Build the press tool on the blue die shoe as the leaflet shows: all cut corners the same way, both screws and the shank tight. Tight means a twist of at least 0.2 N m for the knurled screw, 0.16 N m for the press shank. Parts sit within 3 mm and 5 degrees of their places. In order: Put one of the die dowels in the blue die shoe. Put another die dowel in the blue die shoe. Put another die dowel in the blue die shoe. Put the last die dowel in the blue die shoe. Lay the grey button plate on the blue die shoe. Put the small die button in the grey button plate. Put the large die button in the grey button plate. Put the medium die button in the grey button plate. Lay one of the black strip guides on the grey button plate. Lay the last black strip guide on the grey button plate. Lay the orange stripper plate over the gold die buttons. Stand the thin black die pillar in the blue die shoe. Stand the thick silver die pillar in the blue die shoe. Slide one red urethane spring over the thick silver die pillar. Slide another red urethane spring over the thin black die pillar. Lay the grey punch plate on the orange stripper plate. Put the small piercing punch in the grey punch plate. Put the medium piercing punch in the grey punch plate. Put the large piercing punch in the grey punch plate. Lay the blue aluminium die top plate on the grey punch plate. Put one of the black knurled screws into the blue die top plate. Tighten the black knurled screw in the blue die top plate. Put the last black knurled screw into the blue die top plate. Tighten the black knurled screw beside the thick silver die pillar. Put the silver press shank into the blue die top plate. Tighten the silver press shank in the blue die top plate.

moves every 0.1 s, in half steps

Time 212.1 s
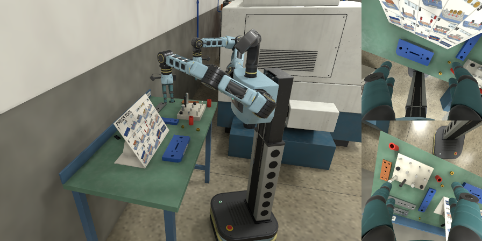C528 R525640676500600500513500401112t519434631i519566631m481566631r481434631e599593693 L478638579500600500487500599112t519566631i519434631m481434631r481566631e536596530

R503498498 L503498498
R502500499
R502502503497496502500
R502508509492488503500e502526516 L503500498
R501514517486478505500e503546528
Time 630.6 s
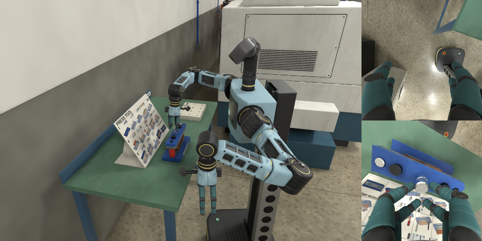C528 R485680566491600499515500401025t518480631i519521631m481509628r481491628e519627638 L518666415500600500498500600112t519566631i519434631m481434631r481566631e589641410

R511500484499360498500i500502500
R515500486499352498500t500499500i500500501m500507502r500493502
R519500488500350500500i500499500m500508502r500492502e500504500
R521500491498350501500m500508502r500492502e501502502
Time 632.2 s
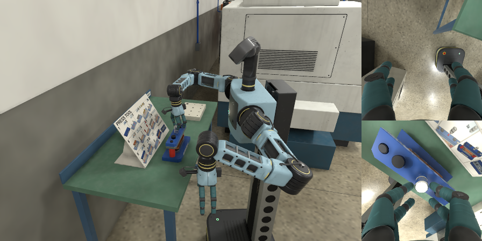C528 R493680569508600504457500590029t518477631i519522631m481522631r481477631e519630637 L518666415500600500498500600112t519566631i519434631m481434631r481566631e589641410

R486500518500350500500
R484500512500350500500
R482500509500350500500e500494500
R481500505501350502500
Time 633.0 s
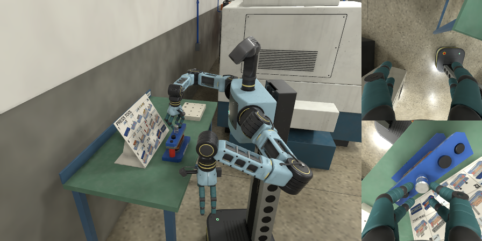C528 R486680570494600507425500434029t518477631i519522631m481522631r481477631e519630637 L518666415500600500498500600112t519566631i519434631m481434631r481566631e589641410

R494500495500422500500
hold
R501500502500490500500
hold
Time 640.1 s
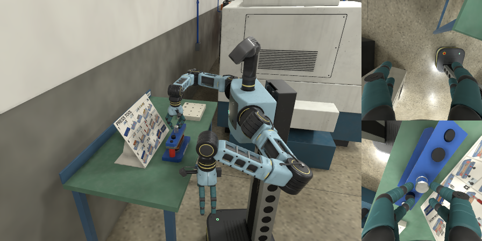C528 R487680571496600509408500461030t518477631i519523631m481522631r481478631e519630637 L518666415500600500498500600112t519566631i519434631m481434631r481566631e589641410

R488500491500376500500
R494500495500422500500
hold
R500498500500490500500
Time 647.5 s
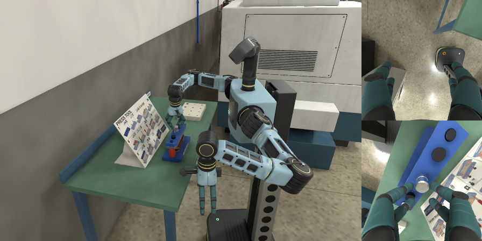C528 R487680572497600509406500467030t518477632i519523631m481523631r481477631e519631637 L518666415500600500498500600112t519566631i519434631m481434631r481566631e589640410

hold
hold
hold
R504500502500502500500t500506500i500495500m500496500r500505500
hold
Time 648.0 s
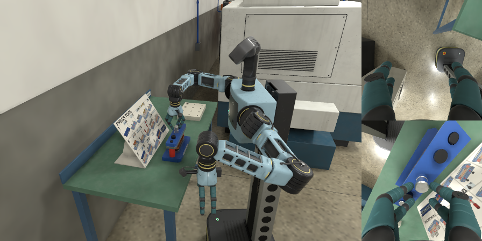C528 R487680571497600509407500463028t518478632i519522631m481522631r481478631e519631637 L518666415500600500498500600112t519566631i519434631m481434631r481566631e589640410

R504500502500504500500t500506500i500494500m500496501r500505500
Rt500501500i500499500m500496501r500504500
R502500503500506500500t500510496i500486495m500488496r500512495
R504500502500514500500t500517492i500474488m500477489r500523489
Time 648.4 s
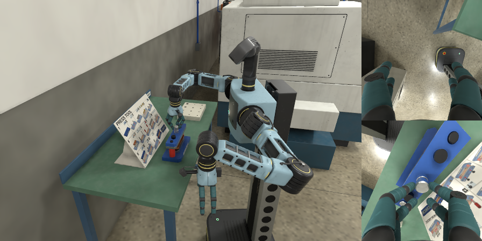C528 R487680571497600509406500465022t518482632i519520632m481516631r481485631e519631637 L518666415500600500498500600112t519566631i519434631m481434631r481566631e589640410

R510500503500552500500t500518492i500472487m500478489r500522489
R515498503500594500500t500515494i500476490m500489494r500511495e499492496
R521498501500626500500t500509497i500485495m500500499r500501500
R522498499501640502500t500510497i500484494m500499500
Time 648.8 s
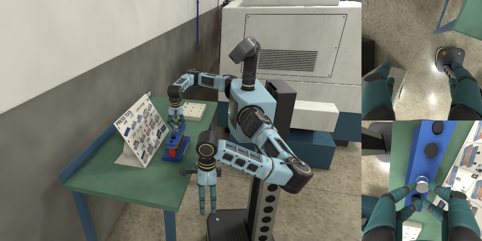C528 R489681572501600509400500507020t518483631i519519631m481507627r481495627e518630637 L518666415500600500498500600112t519566631i519434631m481434631r481566631e589640410

R521498494500644500500t500511496i500483493m500497499r500503499
R520500490500646500500i500481493m500495498r500504498
R516500488500646500500i500482493m500496498r500503498
R513500485500646500500i500483494m500497499r500503499
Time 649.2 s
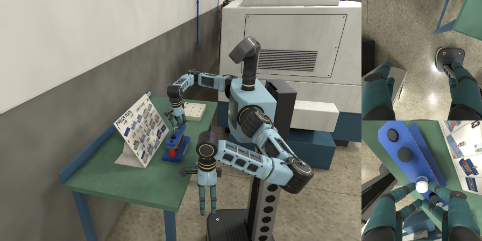C528 R493681570508600506438500579020t518483631i519519631m481507627r481494627e518631637 L518666415500600500498500600112t519566631i519434631m481434631r481566631e589640410

R509498483500646500500e502496503 Le499498498
R504500482498646501500 Le494506499
R499498483500646500500t501510496i500484494m500498499r500502499
R497498482500646500500
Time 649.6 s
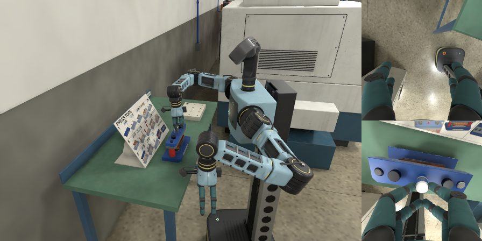C528 R493681566509600498518500598020t518482631i519519631m481507627r481494627e519630637 L518666415500600500498500600112t519566631i519434631m481434631r481566631e589640410

R493500485500646500500r500501499
R490500487500646500500r500502499
R486498491498646501500t500512496i500483493m500496498r500504498
R484498495498646501500t500513495i500481492m500495497r500505497
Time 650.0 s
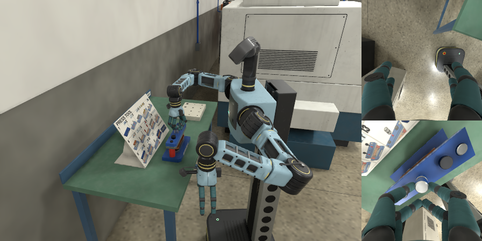C528 R491681563506600492586500552020t519482631i519519631m481507627r481494627e519630638 L518666415500600500498500600112t519566631i519434631m481434631r481566631e589641410

R482498499501646502500t500514495m500494497r500506497
R482498503500646500500e501492502
R483498508500646500500i500480492m500494497r500506497e501490502
R486498511500638500500e501488502
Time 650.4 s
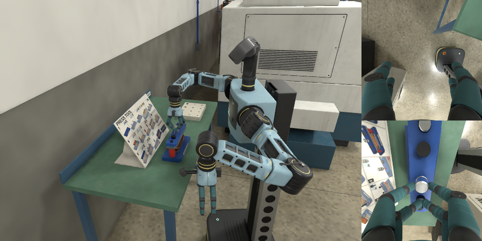C528 R487681563498600491596500470020t518482631i519518631m481507627r481495626e519630638 L518666415500600500498500600112t519566631i519434631m481434631r481566631e589640410

R490498510500598500500
R498498507500554500500
hold
hold
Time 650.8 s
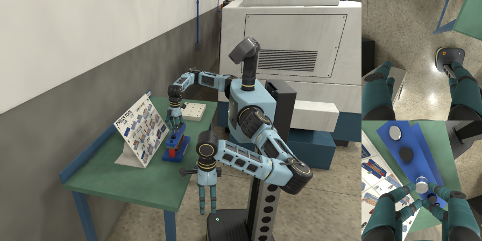C528 R486681564494600493574499433020t518482631i519518631m481507627r481495626e520629638 L518666415500600500498500600112t519566631i519434631m481434631r481566631e589641410

hold
hold
R501498504501516502500t501520492i500473487m500486493r500513493
R499498506500532500500t501521491i500470485m500484491r500515491
R498498507500546500500r500515491
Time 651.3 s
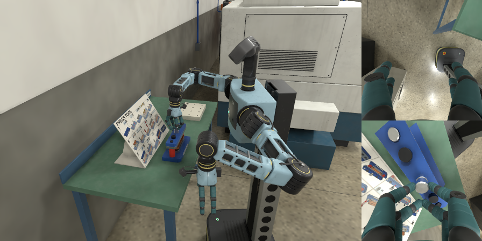C528 R486681564493600493570500428019t518483631i519518631m481506627r481495626e519629638 L518666415500600500498500600112t519566631i519434631m481434631r481566631e589641410

R498498507500550500500
R499498508500550500500t501520491i500471485m500486492r500514492
R499498508500548500500
R499498506500536500500t501519492i499472486
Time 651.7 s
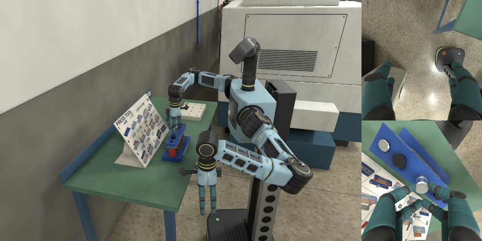C528 R485681565492600495550500414019t518483631i519518631m481506627r481495626e519629638 L518666415500600500498500600112t519566631i519434631m481434631r481566631e589640410

hold
hold
hold
hold
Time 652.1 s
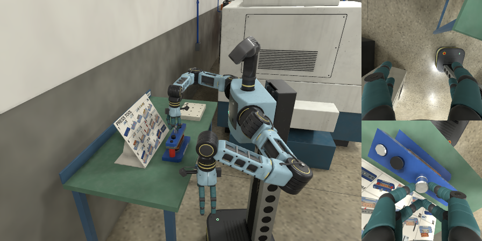C528 R484681565492600496540500408019t517483631i519518631m481506627r481495626e519629638 L518666415500600500498500600112t519566631i519434631m481434631r481566631e589640410

R504498505500516500500
R502498506500528500500
R502498506500528500500
R504498505
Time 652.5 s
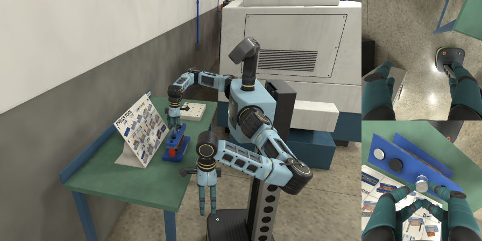C528 R484681566491600497529500404019t518483631i519518631m481506627r481495626e519628638 L518666415500600500498500600112t519566631i519434631m481434631r481566631e589641410

Ri499472486m500487493r500513493
Ri499472486
Ri499472486
Ri498473486
R505498504500500500500t501510497i499485495m500493497r500507497
R505498504500498500500t500499500i500500501m500501500r500500499
R507498500500472500500t500498500i500502500m500502500r500498500
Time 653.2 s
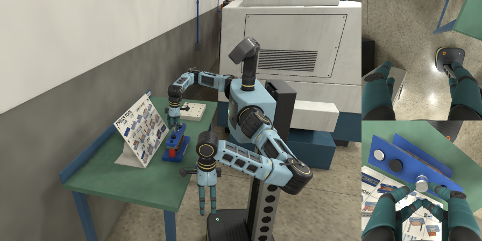C528 R484681566491600497529500404022t517482631i519520632m481507627r481494626e519628638 L518666415500600500498500600112t519566631i519434631m481434631r481566631e589641410

R510498493500428500500t500496500i500504500m500504500r500496500
R510500490500414500500t500496499i500504499m500504500r500496500
R507500492500436500500m500503500
R503500498500470500500t500499500i500500499m500506502r500493502
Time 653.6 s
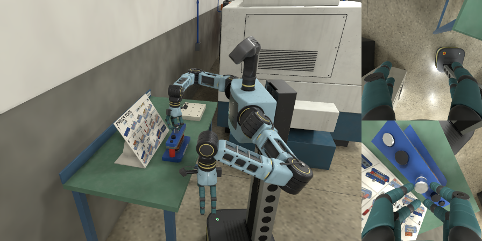C528 R485681564493600494564500423030t517477630i519523631m481511627r481490626e519629638 L518666415500600500498500600112t519566631i519434631m481434631r481566631e589640410

Rt501500500i500499500m500508502r500491503
Ri500499500m500509503r500490503
Rm500507503r500492503
Rt501504500i500496500m500500502r500500502
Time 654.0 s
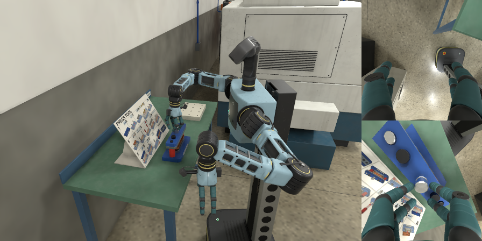C528 R485681564493600494565500424028t518478630i519522631m481519630r481481630e519629638 L518666415500600500498500600112t519566631i519434631m481434631r481566631e589640410

hold
Rm500496501
Rt500499500i500496500m500496500r500504500
Rt500508497i500486495m500487495r500513495
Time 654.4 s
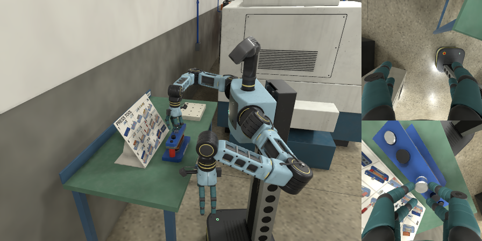C528 R485681564493600494565500424023t519480631i519519631m481516631r481484631e519629638 L518666415500600500498500600112t519566631i519434631m481434631r481566631e589640410

Rt500519493i500472487m500473486r500526487
Rt500526487i500463477m500466477r500534478
Ri500464478m500475482r500525483
R501498502t499526488i500463477m500475483r500525483
Ri500462477
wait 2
R501498502
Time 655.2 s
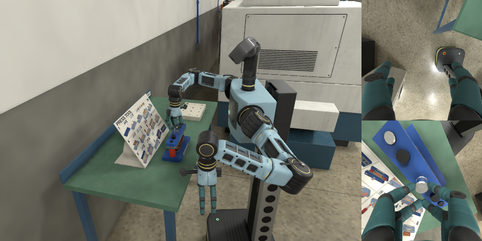C528 R485681564493600494565500424019t518483630i519518630m481505627r481495626e519629638 L518666415500600500498500600112t519566631i519434631m481434631r481566631e589640410

R500498503500510500500t500524488i500464478m500476484r500523484
R500498503500522500500e500490500
R499498506500532500500t500523489i500464479m500477485r500523485
R499498506500534500500
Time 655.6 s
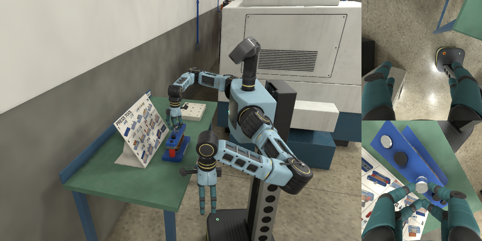C528 R485681565492600495555500417019t518483630i519517630m481505627r481495626e519628638 L518666415500600500498500600112t519566631i519434631m481434631r481566631e589641410

R499498506500524500500
R500498503
hold
hold
R500498503500518500500
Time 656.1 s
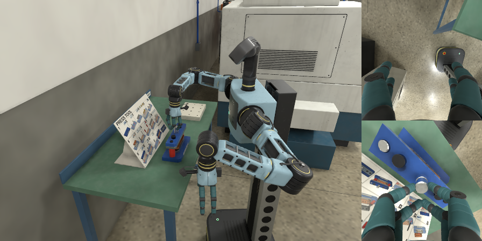C528 R485681565492600495549500413019t517483630i519517630m481505627r481495626e519628638 L518666415500600500498500600112t519566631i519434631m481434631r481566631e589641410

R499498506500530500500
R499498506501528502500
R501498504501518502500i499465480r500522486
R502498503
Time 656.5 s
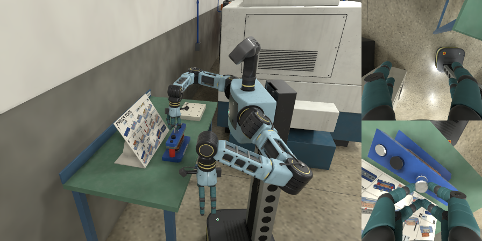C528 R484681565491600497538500407018t517483630i519517630m481505627r481495626e519628638 L518666414500600500498500600112t519566631i519434631m481434631r481566631e589641410

Rt502523490i499465480
Ri499465480
Ri498465480m500478486
R504498505500510500500t501522490i498465480
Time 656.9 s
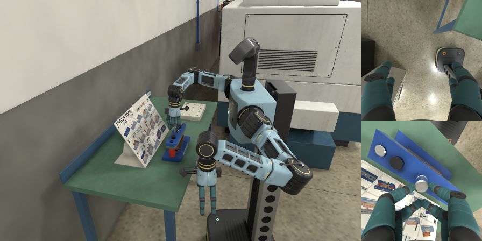C528 R484681565491600497537500407018t518483630i519517630m481505627r481495627e519628638 L518666415500600500498500600112t519566631i519434631m481434631r481566631e589641410

R503498508500522500500i498466480
R503498508500528500500i498466481m500479486r500521487
R503498508500522500500i498466481
Ri498466481
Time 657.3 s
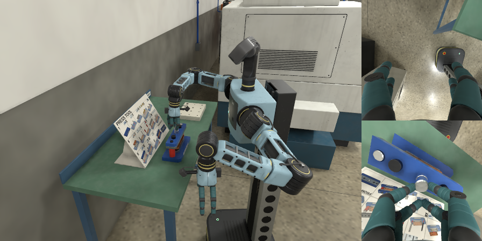C528 R484681566491600498526500403018t517483630i519517630m481505627r481495627e519628638 L518666415500600500498500600112t519566631i519434631m481434631r481566631e589641410

Rt502521491i498466481m500479487
R505498504i498467481r500520487
Ri498467482
Rt501516494i498474488m500484491r500515491
Rt500505498i499491497m500494497r500505497
R505496504t500499500i500501500m500501500r500499500
Rt500497500i500503500m500503500r500497500
R505490504t500495500i500504500m500505500r500496500
